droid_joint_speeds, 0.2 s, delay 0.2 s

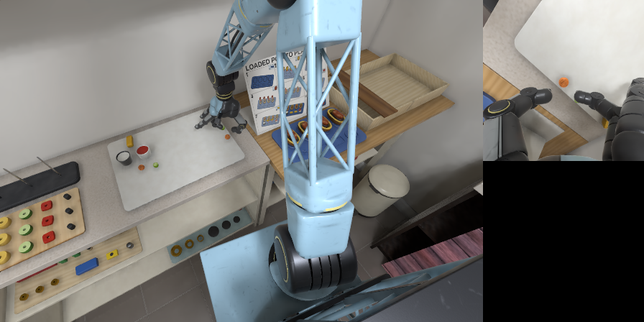R joints 11 28 15 116 -12 37 -41, 642 8 62, 1 0 -100, 61 79 0, 37, tips 0 -31 158, 30 122 159, 0 29 160, -30 124 157. Torso joints 481. Camera 7 178 761, 54 -20 -82, -35 -94 0

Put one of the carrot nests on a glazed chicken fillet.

[-0.05, 0.16, -0.06, 0.01, -0.06, -0.15, 0.04, 0.81, 0.000, 0.016, 0.000, 0.000, 0.000, 0.000, 0.000, -0.023, -0.002, 0.000, 0.000, 0.000, 0.001]
